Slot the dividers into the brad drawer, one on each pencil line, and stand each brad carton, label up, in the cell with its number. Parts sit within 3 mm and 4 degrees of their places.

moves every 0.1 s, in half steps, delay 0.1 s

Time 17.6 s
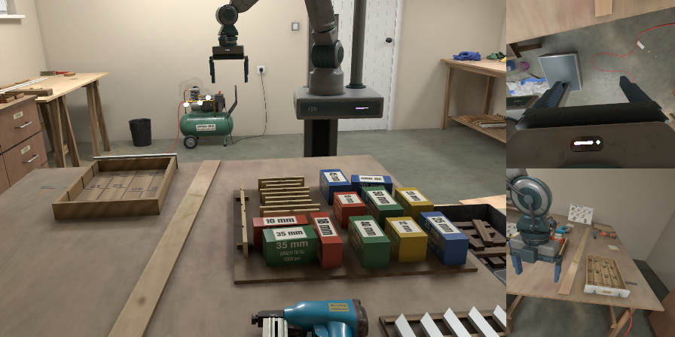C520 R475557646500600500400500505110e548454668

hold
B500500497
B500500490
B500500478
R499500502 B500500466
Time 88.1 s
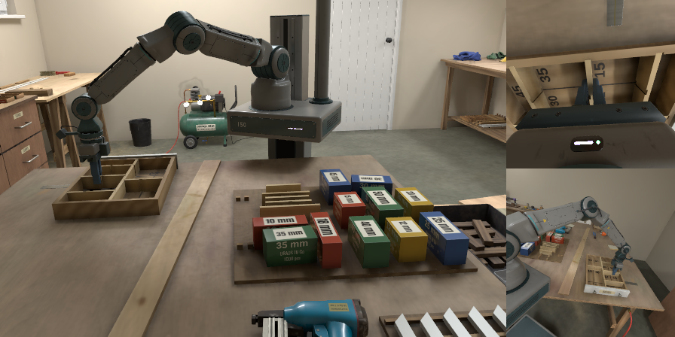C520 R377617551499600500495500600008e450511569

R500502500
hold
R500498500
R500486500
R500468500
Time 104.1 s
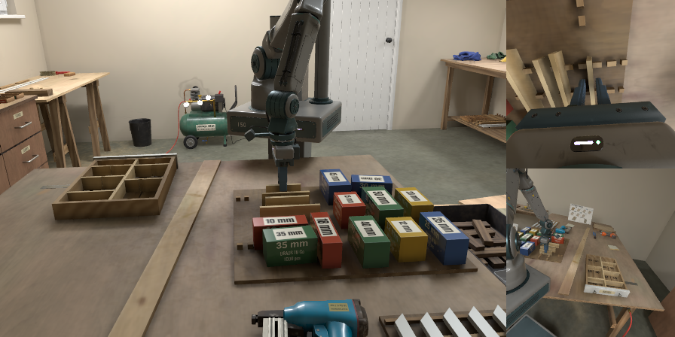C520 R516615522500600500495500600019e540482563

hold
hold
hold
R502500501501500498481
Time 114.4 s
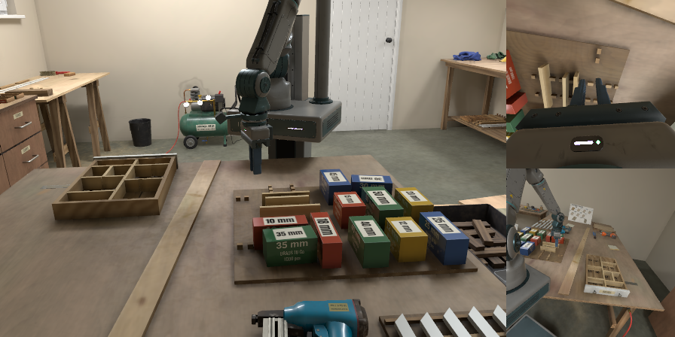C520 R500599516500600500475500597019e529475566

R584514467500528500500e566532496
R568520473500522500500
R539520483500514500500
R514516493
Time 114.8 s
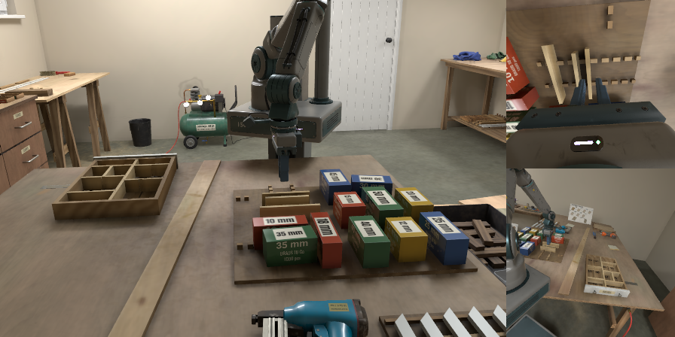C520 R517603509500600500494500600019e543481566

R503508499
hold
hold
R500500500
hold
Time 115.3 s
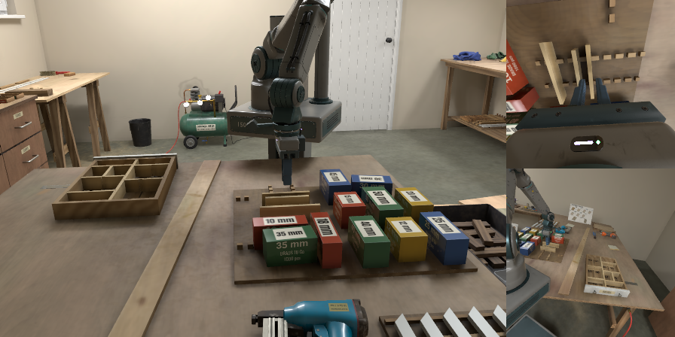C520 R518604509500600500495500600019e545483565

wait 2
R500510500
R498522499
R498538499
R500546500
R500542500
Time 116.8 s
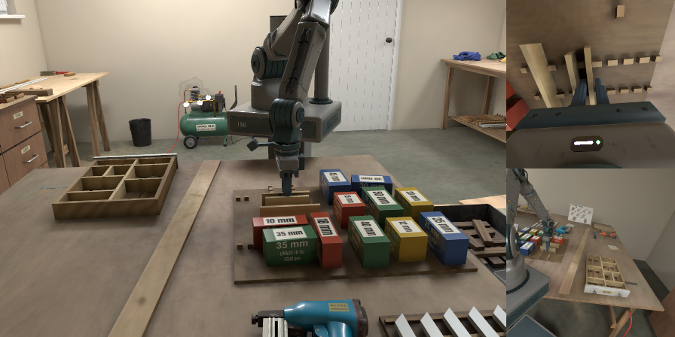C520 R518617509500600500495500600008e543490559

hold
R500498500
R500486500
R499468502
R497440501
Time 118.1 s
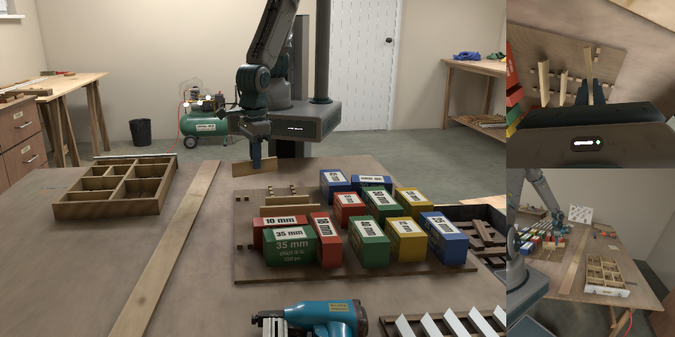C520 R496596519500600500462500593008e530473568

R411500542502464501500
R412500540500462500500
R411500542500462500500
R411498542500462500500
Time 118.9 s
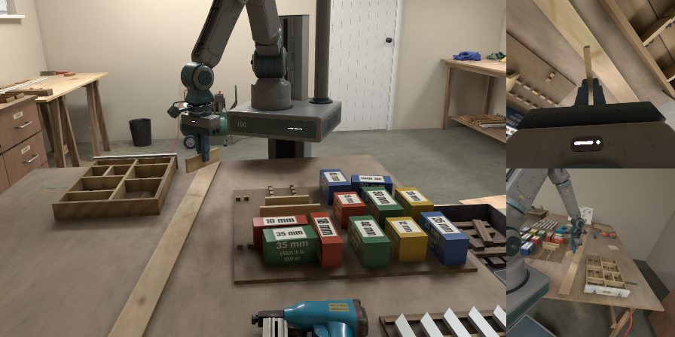C520 R458596537500600500420500559008e500468573

R411500542500462500500e439504517
R411500542499462502500
R411500542499462502500
R411500542500462500500
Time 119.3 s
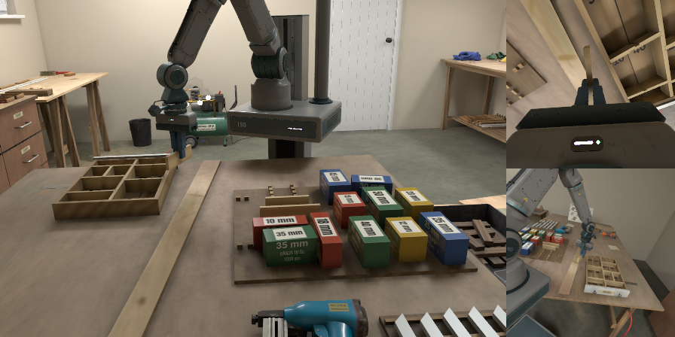C520 R440596546499600500407500536008e486468577

R411502542500464500500
R414508541500464500500
R417516540499464502500
R431530533500470500500
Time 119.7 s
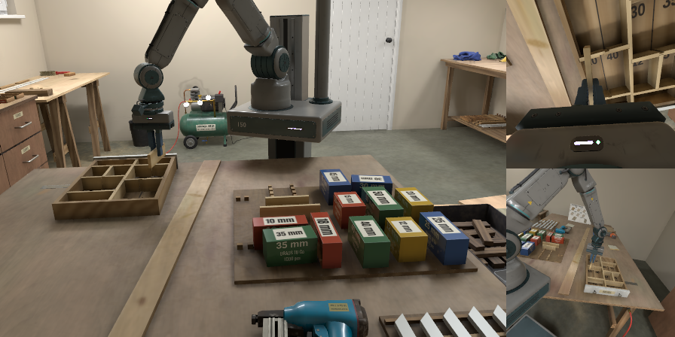C520 R422597554500600500400500509008e472471582

R449540524500478500500
R474534512
R492522503499496502500
hold
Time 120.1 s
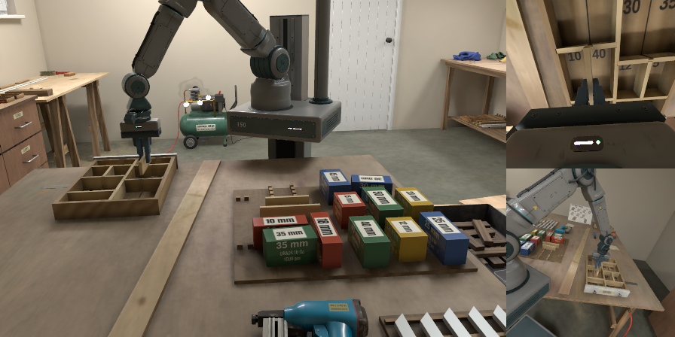C520 R412604559500600500400500496008e462477584

hold
R500500500
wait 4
R507502508
R513506515
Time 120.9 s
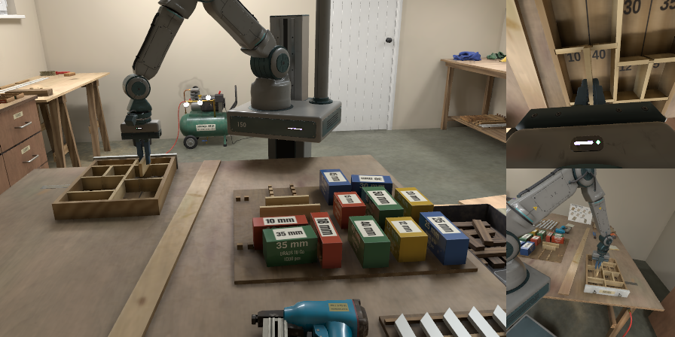C520 R412605559499600500400499496008e461477584

R509508513
R505506504
R500506500
R500506500
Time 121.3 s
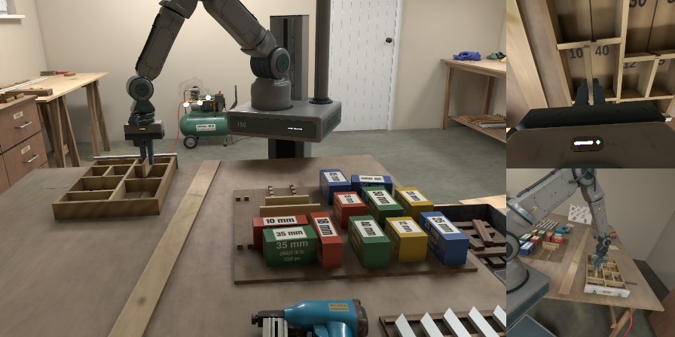C520 R414607561499600499400499496008e461477584

R500508500
R500510500
R500514500
R500514500
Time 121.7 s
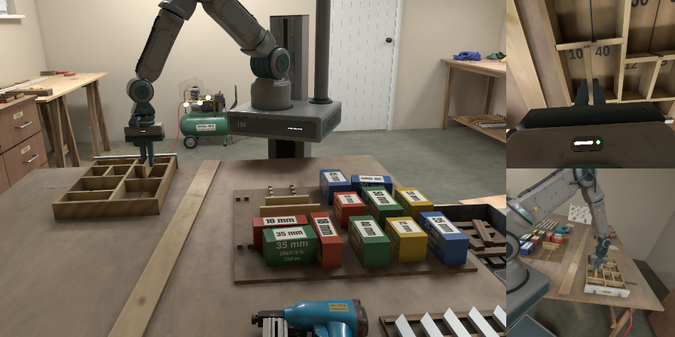C520 R414608561499600500400499496008e460478584

R500510500498500499500
hold
hold
hold
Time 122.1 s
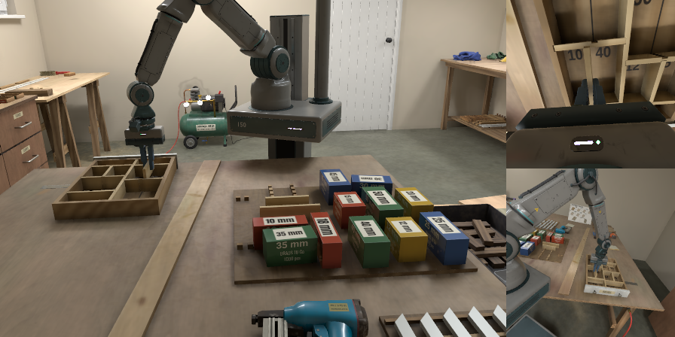C520 R414610561500600499400500495008e459479584

R500512500
R500524500
R500532500
R500530500
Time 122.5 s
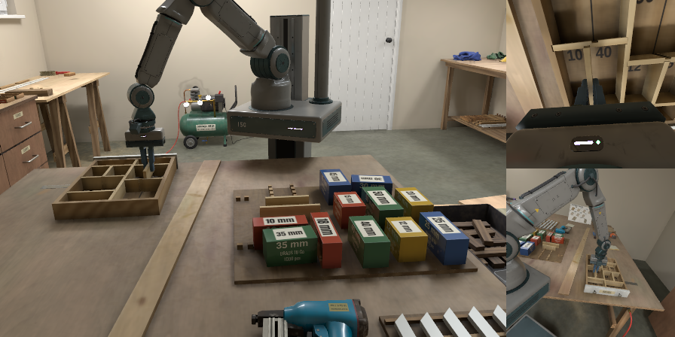C520 R414613561500600499400500496008e458481583

R500522500
R500514500500500500511
hold
hold
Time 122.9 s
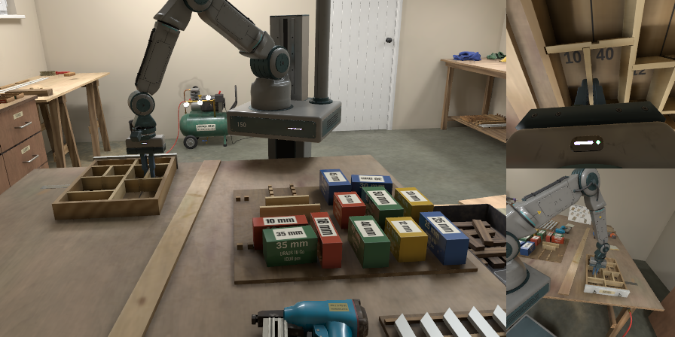C520 R414617561500600499400500496013e456484582

hold
R500496500e507500495
R500484500
R501466498
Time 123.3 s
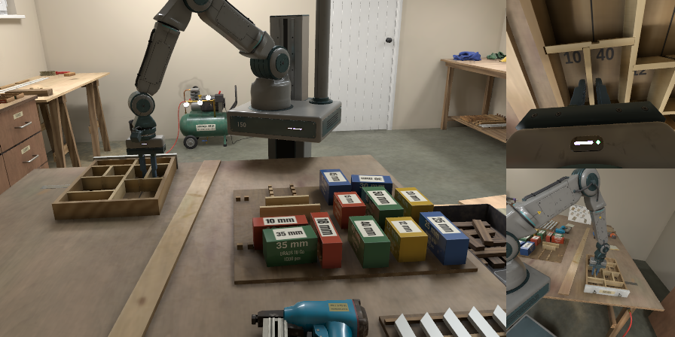C520 R414618561500600499400500496019e456484582

R504436497
R514416493500506500500
R543426476500518500500
R573454459502530501500
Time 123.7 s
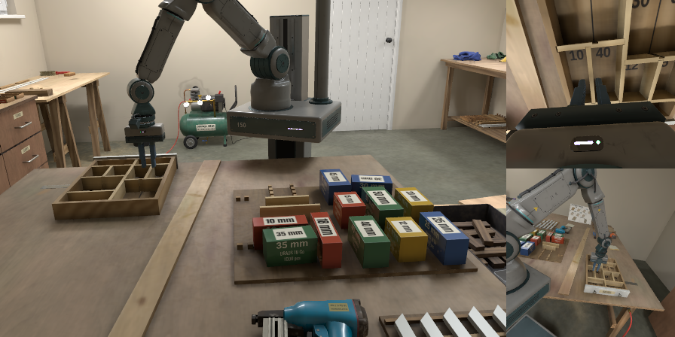C520 R415606560500600499400499497019e462476584

R589478449503538499500
R591490448501540498500
R590498450500540500500
R589500448500540500500
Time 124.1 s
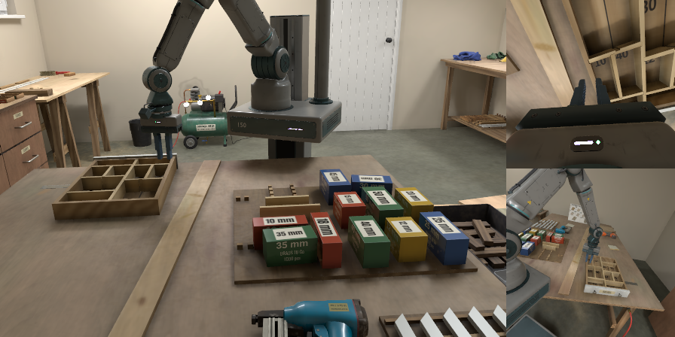C520 R432599551500600499402500522019e477470579

R592500447501540498500
R591500448501540498500
R590500450500540500500e576502470
R591500448500540500500e580506472
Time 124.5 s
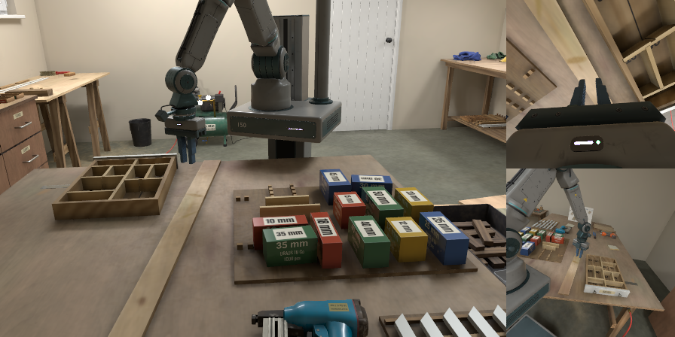C520 R451599539500600500413500549019e492470573

R591500448500538500500
R591500448500538500500
R591500448500540500500
R591500448500540500500
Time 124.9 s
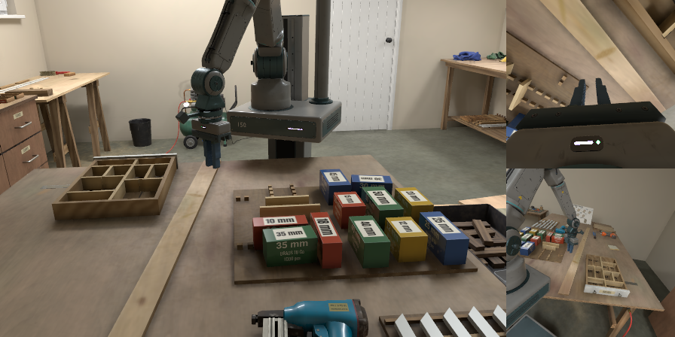C520 R470599529499600500430500572019e508471568

R589500448500540500500
R590502450501540498500
R589500448500540500500
R591500448500540500500
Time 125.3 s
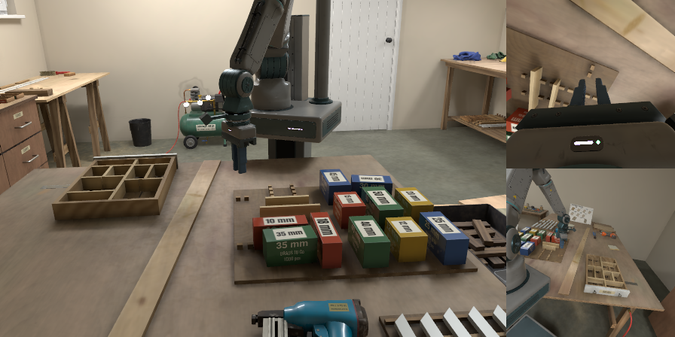C520 R489599518500600500454500589019e523475565

R591502448500540500500e574530493
R588508451500538500500e571536492
R577514455500534500500e558536490
R562520463498528499500e543534489
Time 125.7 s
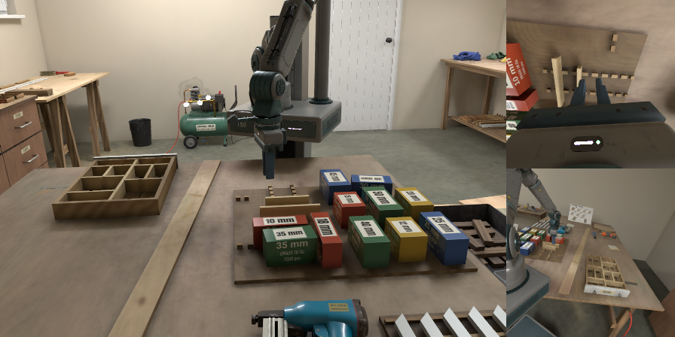C520 R508600507500600501481499598019e539481564

R537520478498518499500
R518516491
R504508497
hold
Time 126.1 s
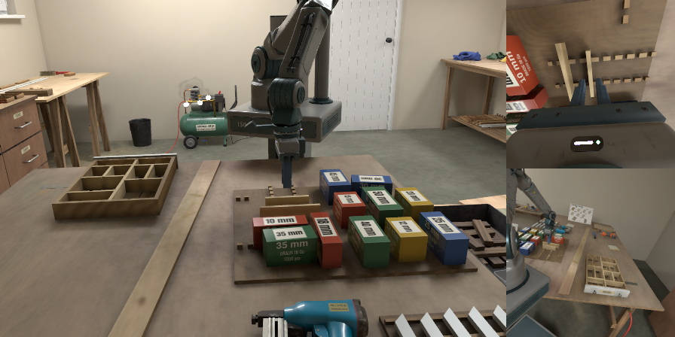C520 R518604502500600500495500600019e545487562

R500500500500500500500
hold
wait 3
R499510502
R499524502
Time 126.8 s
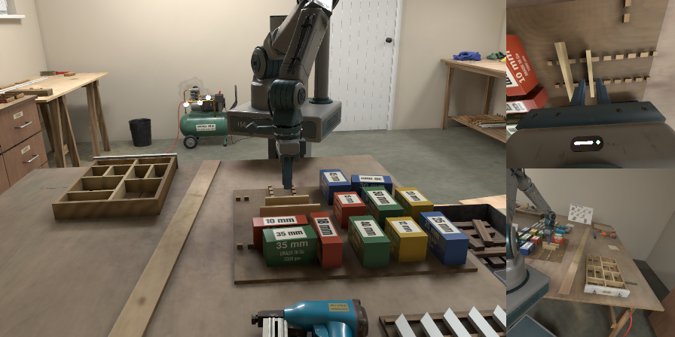C520 R518604502500600500495500600019e545487562

R498538499
R500546500
R500542500
R500534500
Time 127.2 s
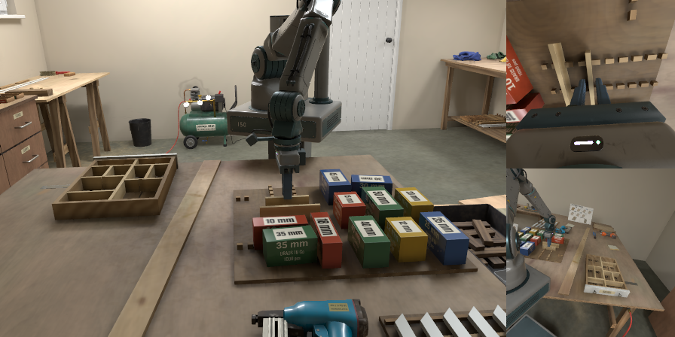C520 R517612502500600500495500600019e545491559

R500522500
R499512502
R499504502
R500502500
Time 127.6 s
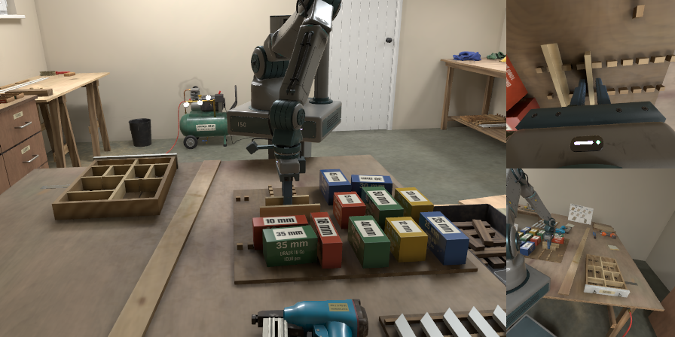C520 R518616502500600500495500600019e544494557

R500500500500500500481
R500500500
hold
hold
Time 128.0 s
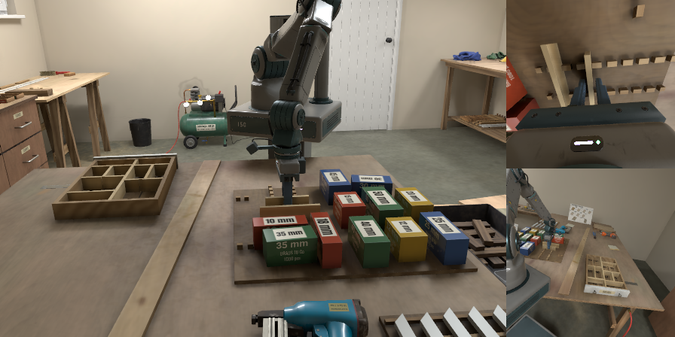C520 R518617502500600500495500600019e544494557

hold
hold
R500496500
R500484500
R499466502
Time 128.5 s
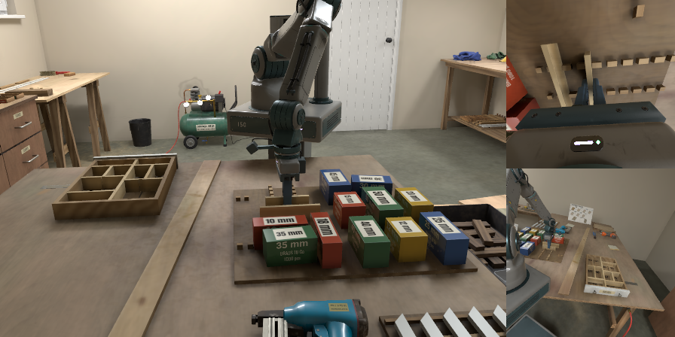C520 R518616502500600500495500600008e544494557

R495436502
R486414502500496500500
R455420511500484500500
R417442520500472500500
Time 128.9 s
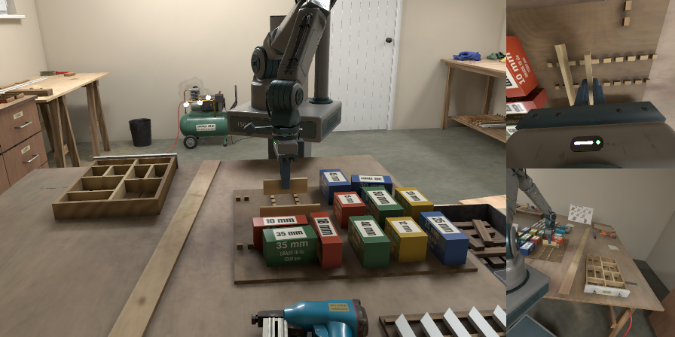C520 R516602502500600500493500600008e544487561

R393468524500466500500e435470502
R388486526500464500500e431482496
R388496526500464500500
R387498528502464501500
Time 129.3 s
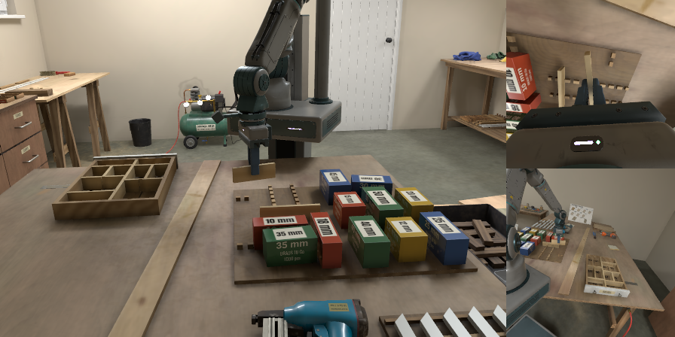C520 R494596507500600499468501595008e531479563

R384500529502462501500
R387500528500462500500
R386500525500464500500
R385500527500464500500
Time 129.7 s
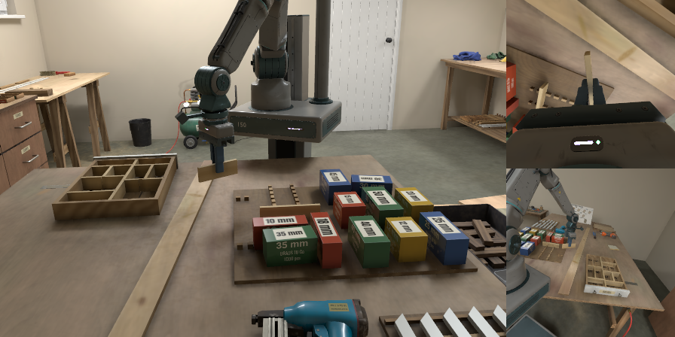C520 R470596513500600500444500583008e514478562

R387500528500462500500
R387498528498462499500e422508505
R385500527498462499500
R386500525499464502500
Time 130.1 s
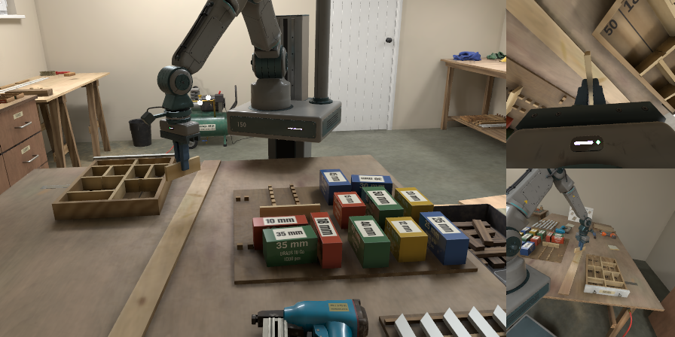C520 R446596519500600500424500565008e497479563

R387500528499464502500
R387498528499464502500
R387500528500462500500
R385502527500462500500
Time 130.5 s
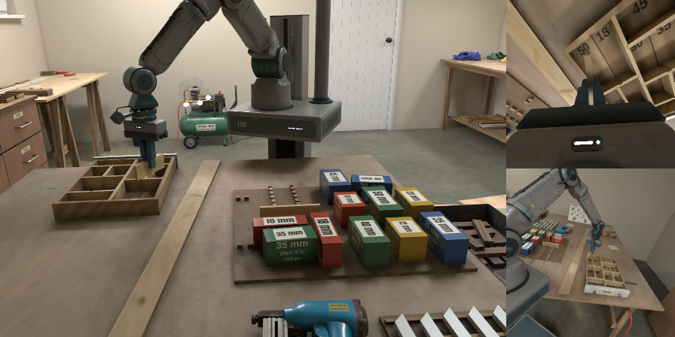C520 R422596525500600500409500542008e480482565

R385500527500462500500
R387500528499464502500
R388506526499464502500e426550520
R392516526499464502500e429558519
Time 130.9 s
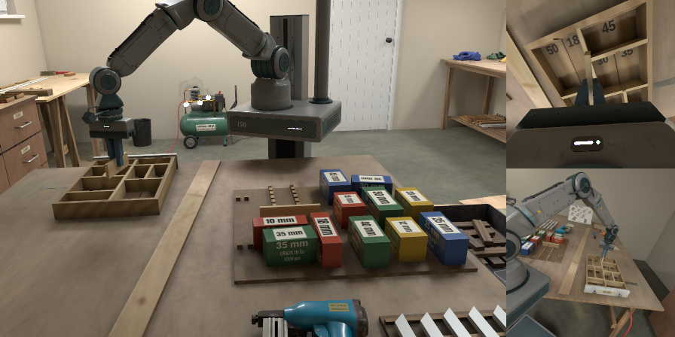C520 R398596530500600500401500516008e463490570

R407530522500470500500e434564517
R432538516500478500500e447560513
R463534509499488502500e470542503
R486522502
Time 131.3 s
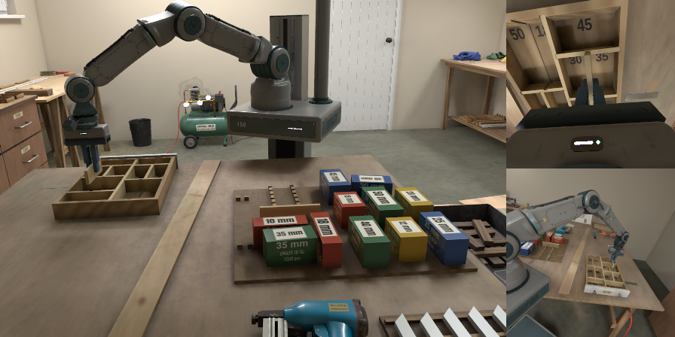C520 R381603535500600500400500496008e450503573

R497510501
R500504500500500500500
hold
hold
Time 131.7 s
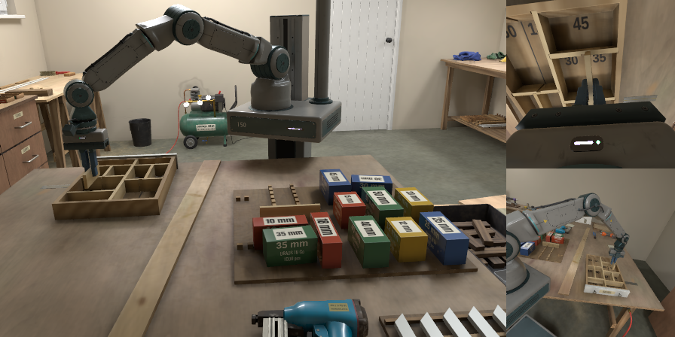C520 R380605535499600500400499495008e448505573

hold
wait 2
R510502507498500499500
R515506514
R512508512
